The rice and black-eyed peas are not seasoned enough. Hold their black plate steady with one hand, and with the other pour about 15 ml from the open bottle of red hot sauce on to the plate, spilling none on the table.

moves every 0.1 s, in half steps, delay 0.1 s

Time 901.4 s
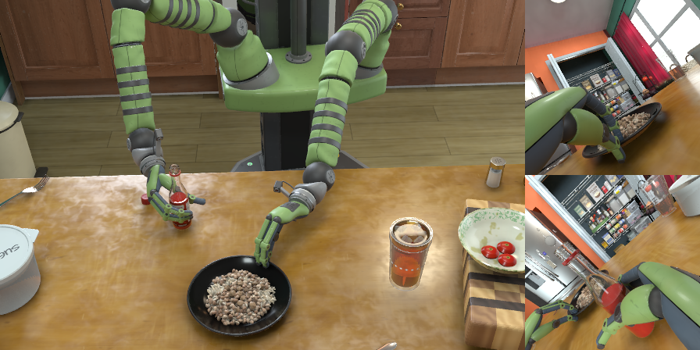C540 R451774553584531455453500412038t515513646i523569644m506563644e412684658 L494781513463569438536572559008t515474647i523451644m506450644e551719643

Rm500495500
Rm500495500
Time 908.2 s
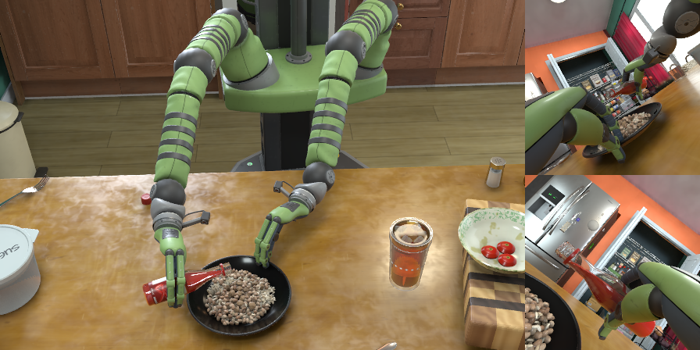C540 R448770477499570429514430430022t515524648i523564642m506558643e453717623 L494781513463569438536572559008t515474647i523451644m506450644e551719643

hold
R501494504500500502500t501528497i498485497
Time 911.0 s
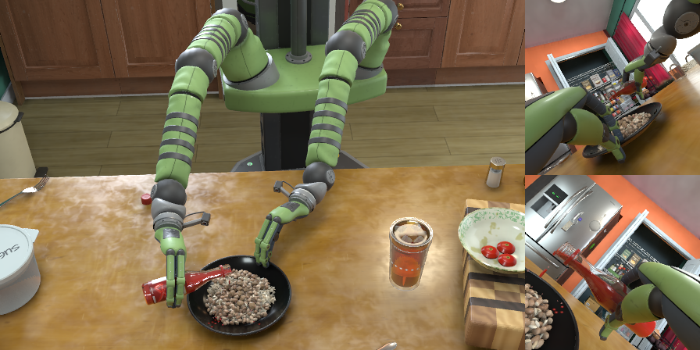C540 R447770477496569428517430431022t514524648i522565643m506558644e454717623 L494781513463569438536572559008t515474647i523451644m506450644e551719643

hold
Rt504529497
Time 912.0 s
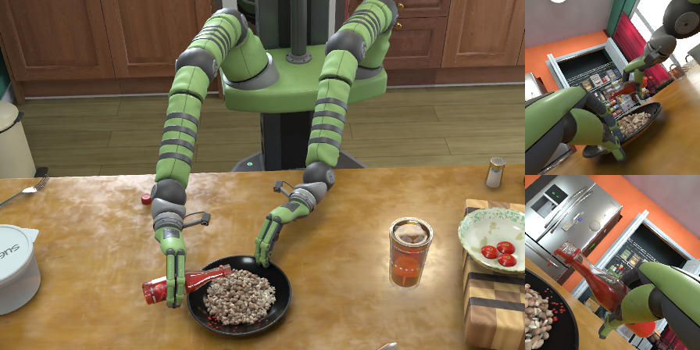C540 R447770477496569428517430431021t515525649i522565643m506558644e454717623 L494781513463569438536572559008t515474647i523451644m506450644e551719643

hold
hold
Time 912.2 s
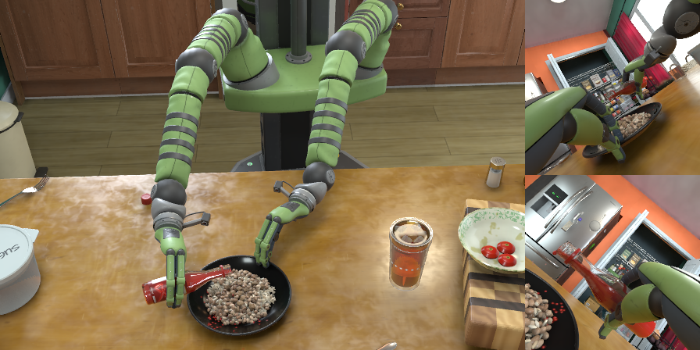C540 R447770477496569428517430431021t515525649i522565643m506558644e454717623 L494781513463569438536572559008t515474647i523451644m506450644e551719643

hold
hold
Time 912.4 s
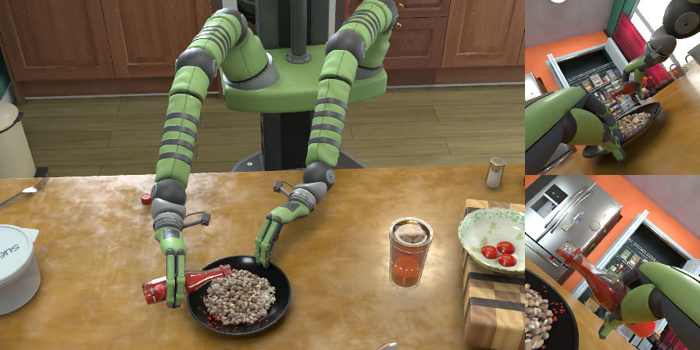C540 R447770477496569428517430431021t515525648i522565643m506558644e454717623 L494781513463569438536572559008t515474647i523451644m506450644e551719643

R502496504500500502500
hold
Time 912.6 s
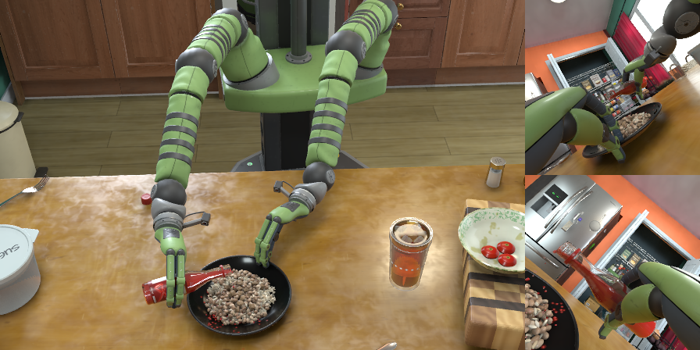C540 R447770477496569428517430431021t515525648i522565643m506558644e454717623 L494781513463569438536572559008t515474647i523451644m506450644e551719643

Rt502529496m500491497
hold
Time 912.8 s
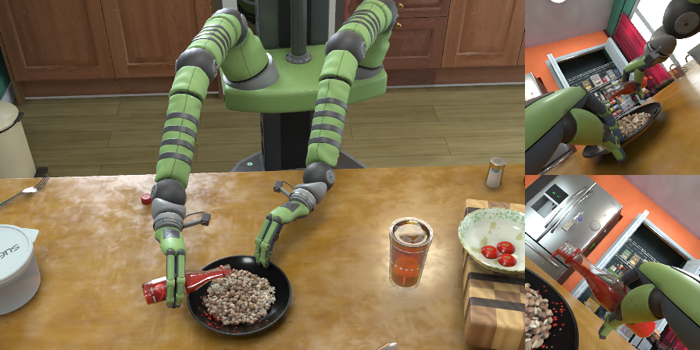C540 R447770477496570428518430431021t515525648i522565643m506558644e454717623 L494781513463569438536572559008t515474647i523451644m506450644e551719643

hold
hold
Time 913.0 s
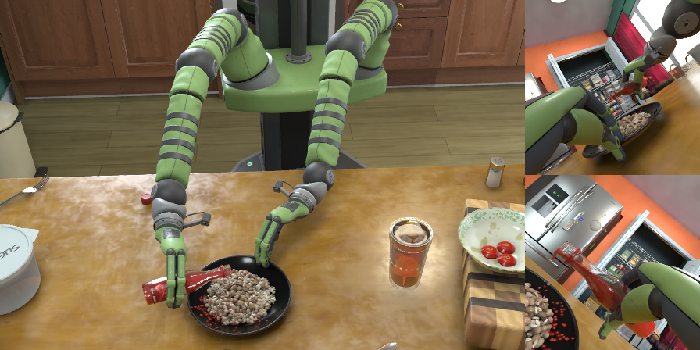C540 R447770477496570428518430431022t515525648i522565643m506558644e454717623 L494781513463569438536572559008t515474647i523451644m506450644e551719643

hold
R501496504498500502500
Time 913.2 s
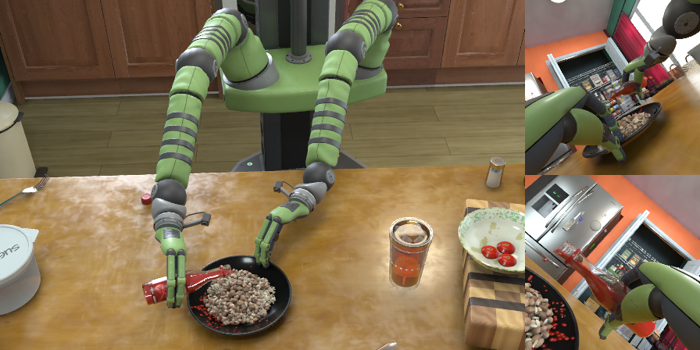C540 R447770477496570428518430431022t515525648i522565643m506558644e454717623 L494781513463569438536572559008t515474647i523451644m506450644e551719643

hold
hold
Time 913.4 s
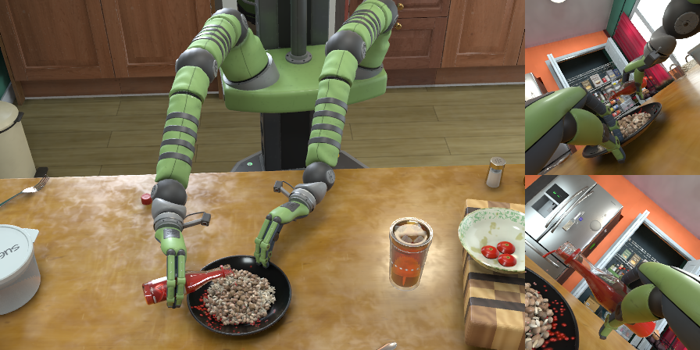C540 R447770477496569428518430431022t515525648i522565643m506558644e454717623 L494781513463569438536572559008t515474647i523451644m506450644e551719643

R502494504498500502500
hold
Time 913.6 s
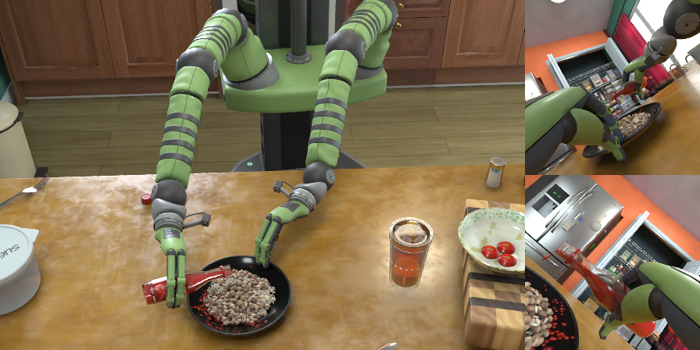C540 R447770477495569428518430431022t514525648i522565643m506558644e454717623 L494781513463569438536572559008t515474647i523451644m506450644e551719643

R502494504500500502500
hold
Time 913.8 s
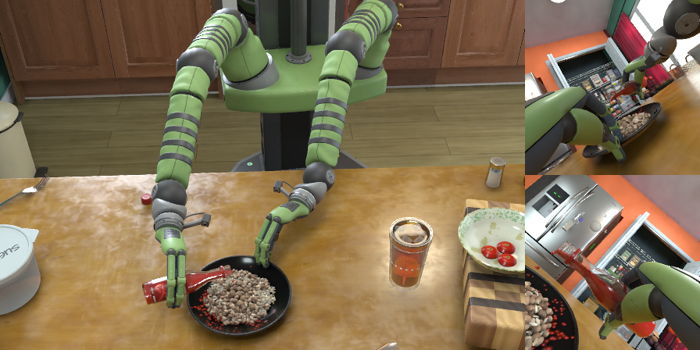C540 R447770477495569427519429432022t514525648i522565643m506558644e455717623 L494781513463569438536572559008t515474647i523451644m506450644e551719643

hold
hold
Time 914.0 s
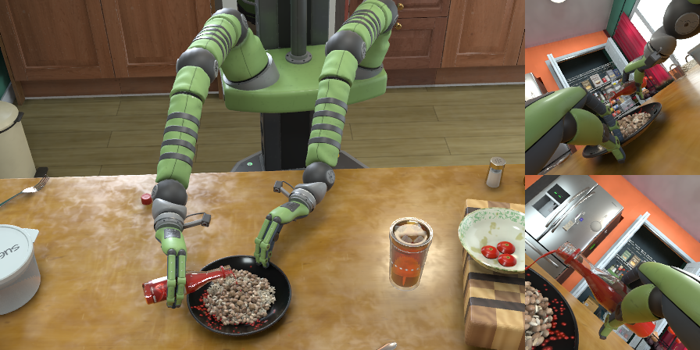C540 R447770477495569428519430432022t514525648i522565643m506558644e455717623 L494781513463569438536572559008t515474647i523451644m506450644e551719643

hold
hold
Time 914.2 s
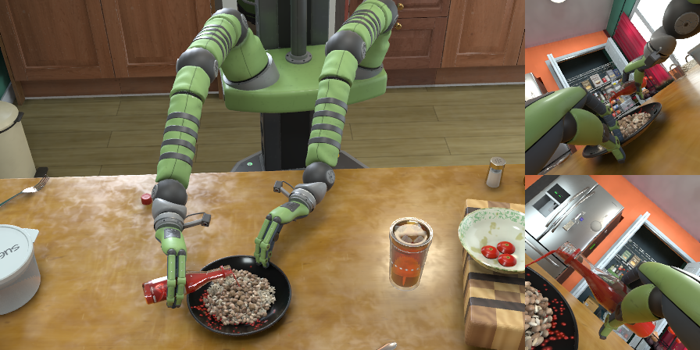C540 R447770477495569428519430431022t514525648i522565643m506558644e455717623 L494781513463569438536572559008t515474647i523451644m506450644e551719643

R502494512501500494500
R503492522504500487500
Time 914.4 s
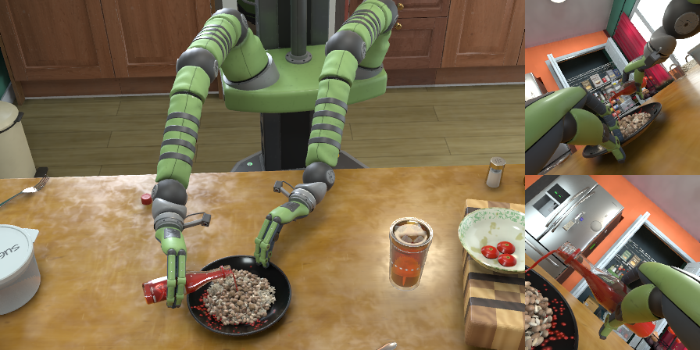C540 R447770477495569428519430431022t514525648i522565643m506558644e455717623 L494781513463569438536572559008t515474647i523451644m506450644e551719643

R503488542507500475500
R505484558510500464500
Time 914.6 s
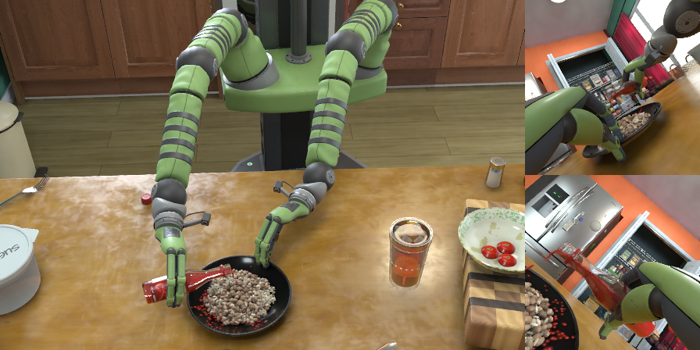C540 R447770479497570429516430431022t514525648i522565643m506558644e453713624 L494781513463569438536572559008t515474647i523451644m506450644e551719643

R507482574513500458500
R506482582514500456500
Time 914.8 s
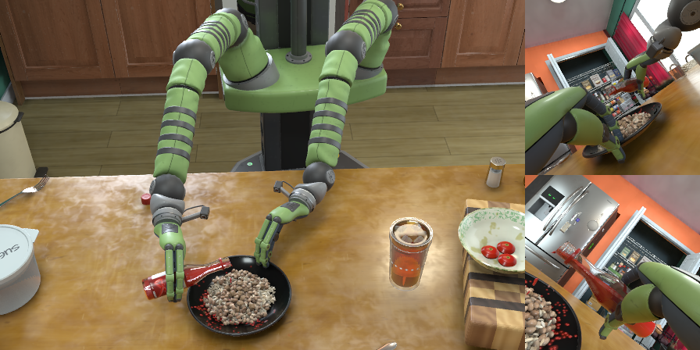C540 R448769483504572430509430429022t514525648i522565643m506558644e451706627 L494781513463569438536572559008t515474647i523451644m506450644e551719643

R507482588514500454500
R508482592514500454500
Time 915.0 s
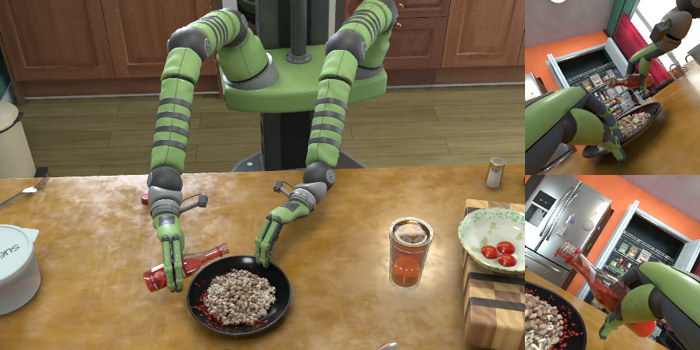C540 R449768490513573433501432426022t514525648i522565643m506558644e447699630 L494781513463569438536572559008t515474647i523451644m506450644e551719643

R506484594514500454500
R504486596515500456500
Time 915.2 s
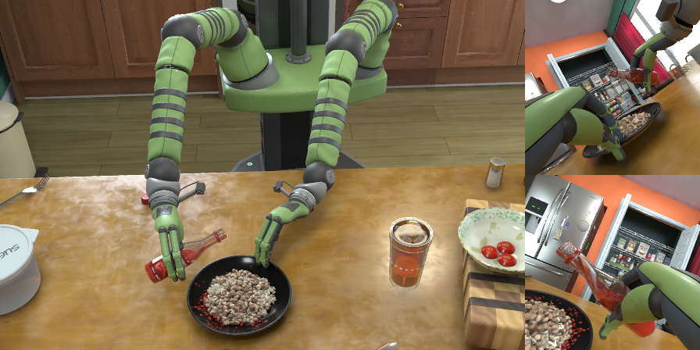C540 R450767497522573436492436424022t514525648i522565643m506558644e444693634 L494781513463569438536572559008t515474647i523451644m506450644e551719643

R505488598515500456500
R505490598515500456500
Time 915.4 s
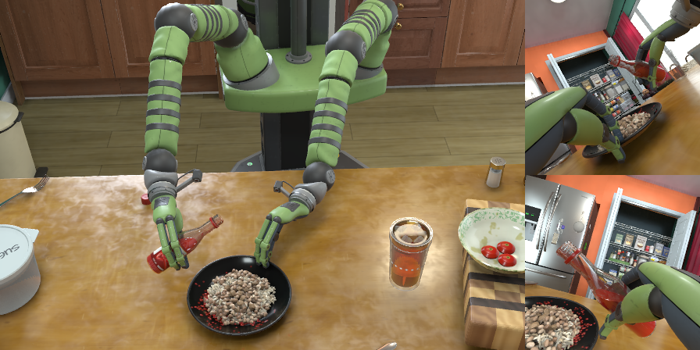C540 R450766505531572438484440422022t514525648i522565643m506558644e440688639 L494781513463569438536572559008t515474647i523451644m506450644e551719643

R505492598514498454500e442458552
R503494598515498456500e442466550
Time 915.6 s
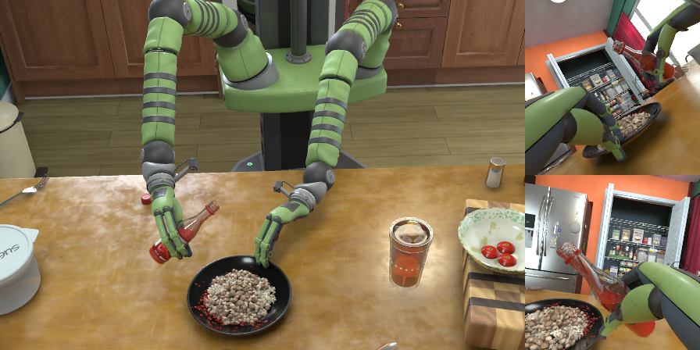C540 R451765513540570441477445419022t514525648i522565643m506558644e436684643 L494781513463569438536572559008t515474647i523451644m506450644e551719643

R500496597514498454500e444470550
R500498597515500456500e450476547
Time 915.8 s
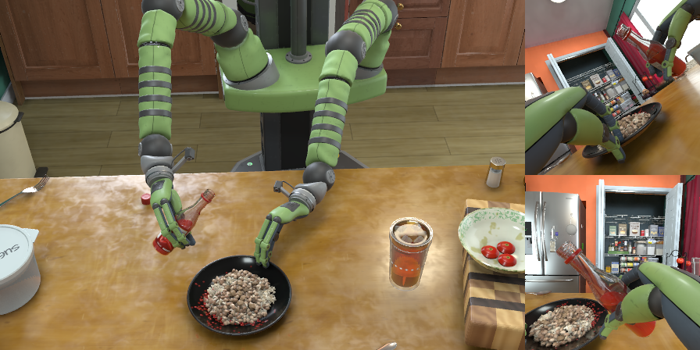C540 R451765520549567444471452417022t514525648i522565643m506558644e431681647 L494781513463569438536572559008t515474647i523451644m506450644e551719643

R502500593514500454500
R502504591514500454500
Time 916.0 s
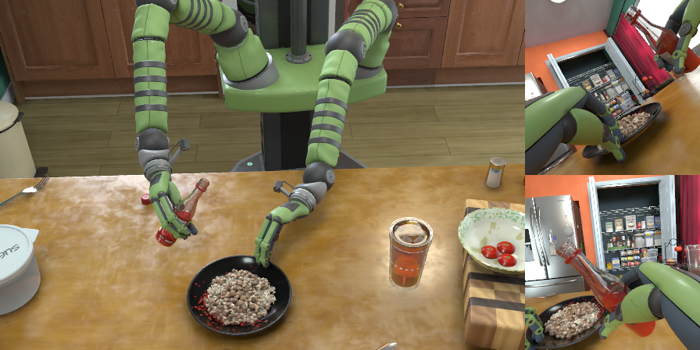C540 R452765526555563446466457416022t514525648i522565643m506558644e429680649 L494781513463569438536572559008t515474647i523451644m506450644e551719643

R501508585514500454500
R500510581514498454500
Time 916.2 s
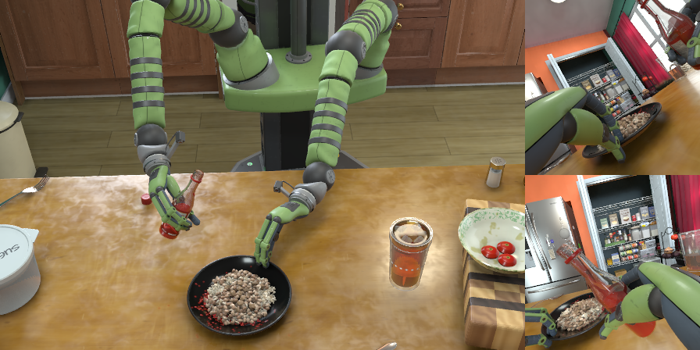C540 R452765534563558448461465415022t514525648i522565643m506558644e426678653 L494781513463569438536572559008t515474647i523451644m506450644e551719643

R499514573514498454500
R498516565514498454500i499484496m500491498
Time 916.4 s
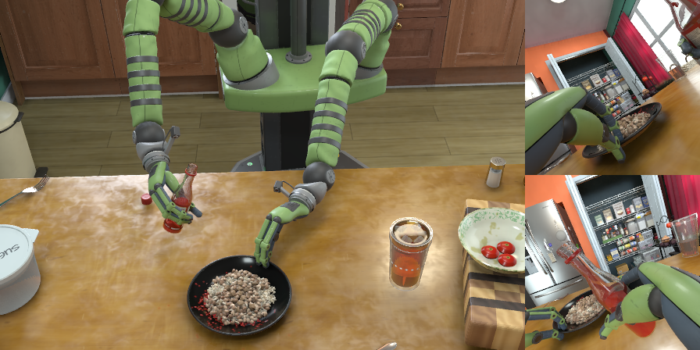C540 R452766540570551450457474414022t514525648i522565643m506558644e423678655 L494781513463569438536572559008t515474647i523451644m506450644e551719643

R499524557515500456500
R500528548513500460500
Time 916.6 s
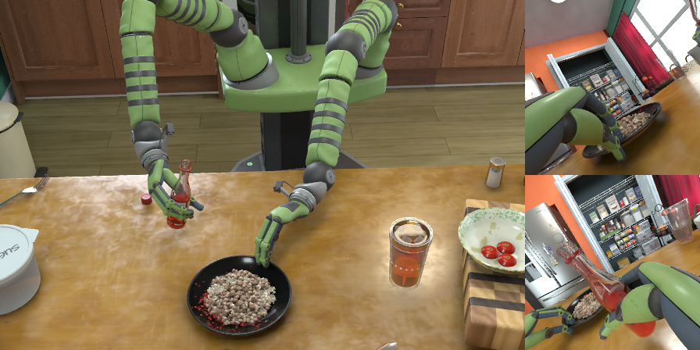C540 R453767547578542453454486412022t514525648i523565643m506559645e418679658 L494781513463569438536572559008t515474647i523451644m506450644e551719643

R499532536510500468500
R499530526507500479500
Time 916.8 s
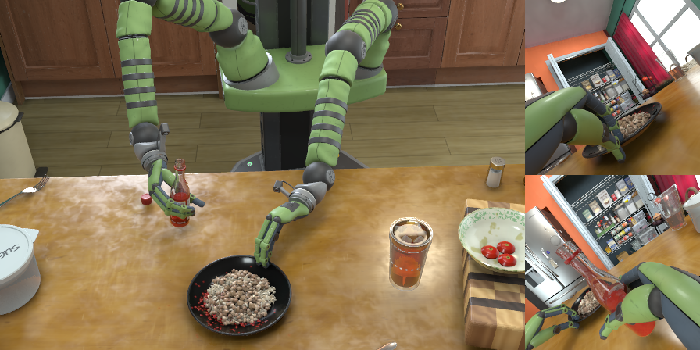C540 R453770551582534454453494412022t514525648i523565643m506559645e416681657 L494781513463569438536572559008t515474647i523451644m506450644e551719643

R500524514
R503516508501500496500
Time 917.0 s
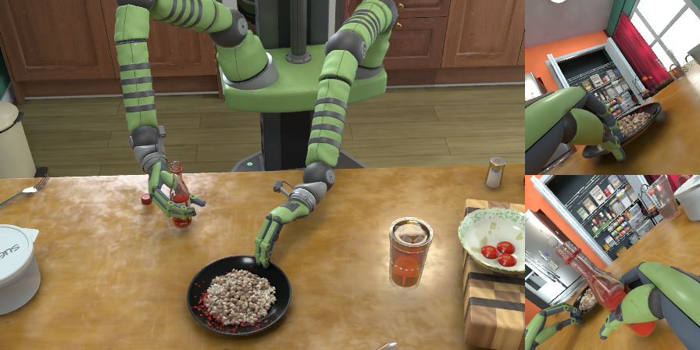C540 R453772553584530454453499412022t514525648i523565643m506559645e415683657 L494781513463569438536572559008t515474647i523451644m506450644e551719643

R502508504t503534495i497477492m499483492
hold
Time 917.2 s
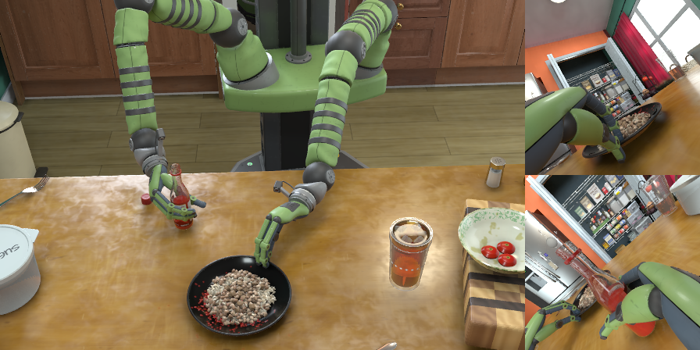C540 R453773553584529455453500412022t514525648i523565643m506559645e415683657 L494781513463569438536572559008t515474647i523451644m506450644e551719643

hold
hold
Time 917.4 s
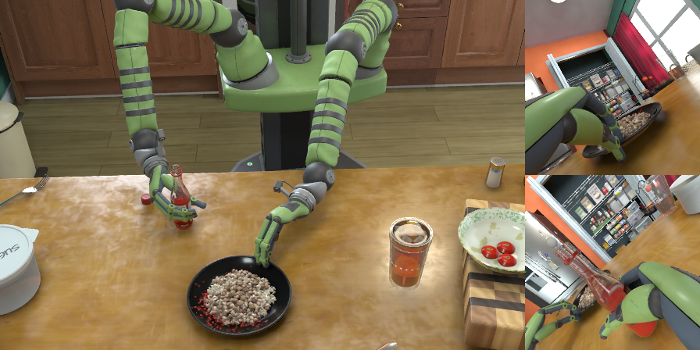C540 R453773553584529454453500412019t513526649i522563642m505557643e415684656 L494781513463569438536572559008t515474647i523451644m506450644e551719643

R500500502
hold
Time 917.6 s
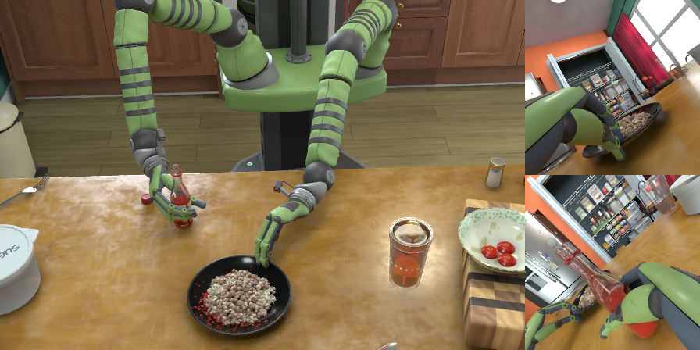C540 R453773553584529454452499412019t514526649i522563641m505557643e415684656 L494781513463569438536572559008t515474647i523451644m506450644e551719643

hold
hold
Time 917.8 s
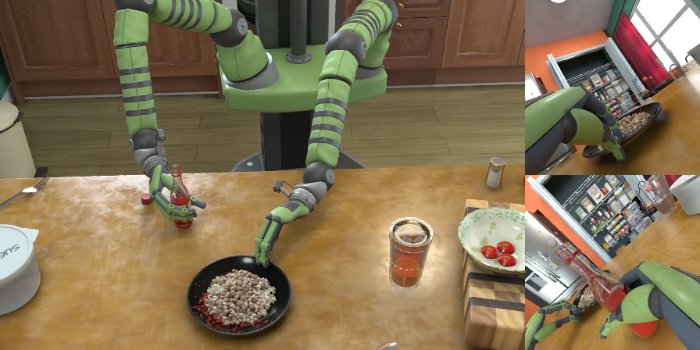C540 R453773553584529454452499412019t514526649i522563641m505557643e415684656 L494781513463569438536572559008t515474647i523451644m506450644e551719643

hold
hold
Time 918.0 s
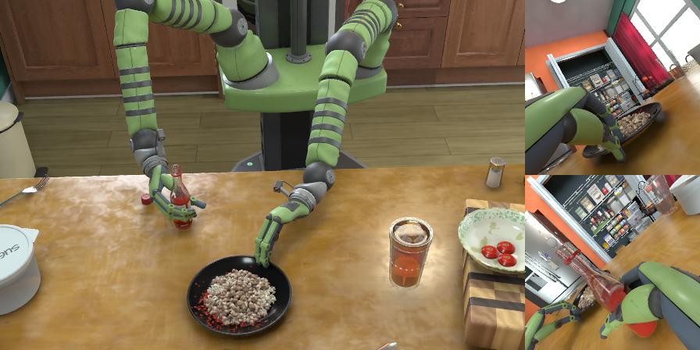C540 R453773553584529454452499412019t514526649i522563641m505557643e415684656 L494781513463569438536572559008t515474647i523451644m506450644e551719643

hold
hold
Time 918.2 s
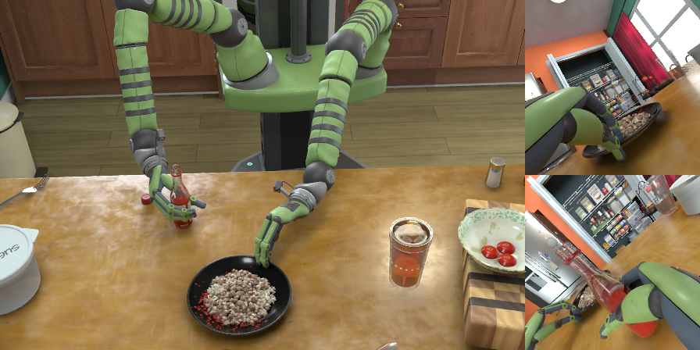C540 R453773553584529454452499412019t514526649i522563641m505557643e415684656 L494781513463569438536572559008t515474647i523451644m506450644e551719643

hold
hold
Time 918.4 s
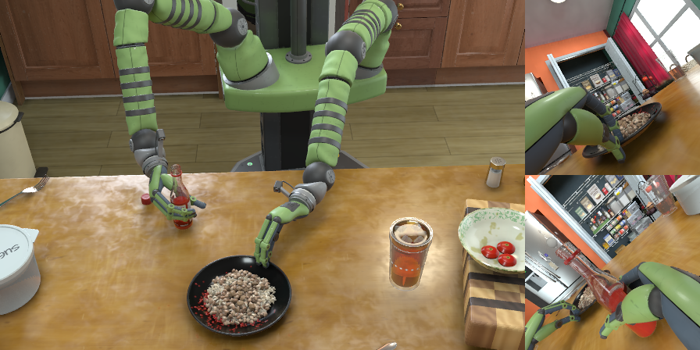C540 R453773553584529454452499412019t514526649i522563641m505557643e415684656 L494781513463569438536572559008t515474647i523451644m506450644e551719643

hold
hold
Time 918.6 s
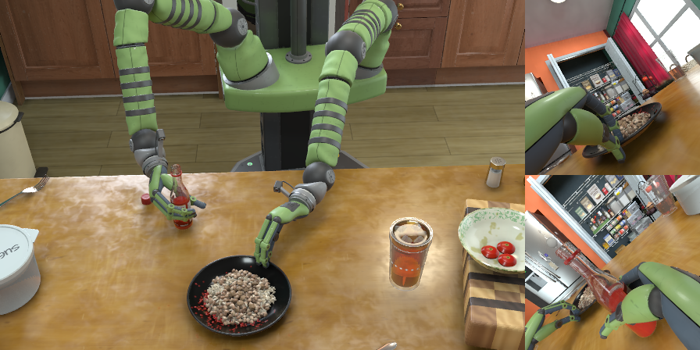C540 R453773553584529454452499412019t514526649i522563641m505557643e415684656 L494781513463569438536572559008t515474647i523451644m506450644e551719643

hold
hold
